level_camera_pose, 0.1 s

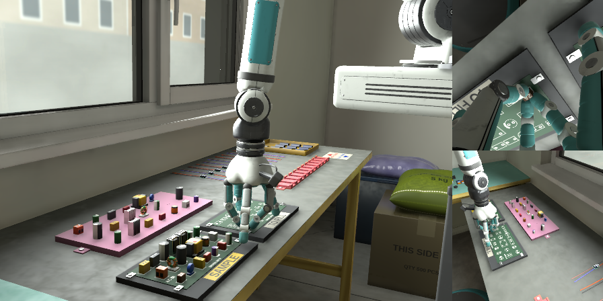R 56 333 945, 0 100 0, -90 0 43, 6, tips 0 -11 146, 94 -30 143, 7 9 146, -7 9 146, -94 -30 143. Camera 348, 1 18 98, 100 -3 0
R514583486500600500410500543006t500500500i500500500m500500500r500500500l500500500

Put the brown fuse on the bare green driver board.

R514583486500600500410500543000t500501500i500500499l500500499
